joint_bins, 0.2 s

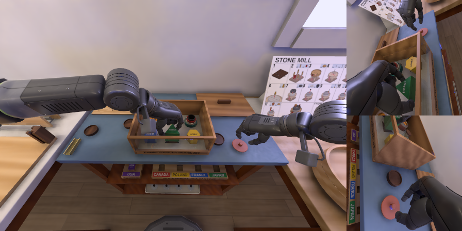R joints 114 83 -95 129 87 -56 -5, 442 -276 54, 13 -11 -98, 65 76 0, 13, tips 15 27 124, 15 67 126, 7 43 74, -10 40 66, -21 39 60. L joints 117 37 -93 117 89 -55 22, 453 9 93, 0 0 -100, -47 88 0, 26, tips 15 -19 124, 16 -75 125, 7 -45 63, -10 -42 56, -22 -42 51. Torso joints 138. Base. Head 0 32. Camera 202 -1 431, 70 0 -72, 0 -100 0

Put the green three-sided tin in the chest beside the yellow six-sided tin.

128 127 128 128 127 128 129 36 128 128 128 128 128 128 128 128 128 128 128 128 128 128 128 128 129 128 128 128 128 127 28 128 128 128 128 128 128 128 128 128 128 128 128 128 128 128 128 128 128 128 128 128
